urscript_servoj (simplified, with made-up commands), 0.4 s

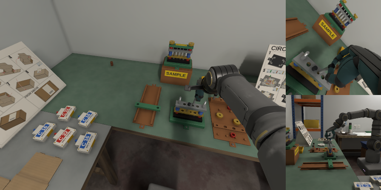R joints -19 -10 -10 110 -11 41 15, 471 51 946, 4 0 -100, 100 -1 4, 3, tips 15 27 90, 15 48 92, 5 37 53. Torso joints 369. Base. Camera 20 178 1346, 71 17 -69, 23 -97 0
servoj([-0.3261, -0.1748, -0.1737, 1.9283, -0.1952, 0.7127, 0.2559])
rq_move(246)
set_thumb([0.015, 0.027, 0.090])
set_index([0.015, 0.048, 0.092])
set_middle([0.005, 0.037, 0.053])
set_torso([0.369])
set_base([0.000, 0.000, 0.0000])

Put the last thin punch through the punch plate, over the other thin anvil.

servoj([-0.3246, -0.1761, -0.1786, 1.9561, -0.1868, 0.6856, 0.2522])
rq_move(255)
set_thumb([0.015, 0.032, 0.088])
set_index([0.016, 0.043, 0.089])
set_base([0.000, 0.000, 0.0003])
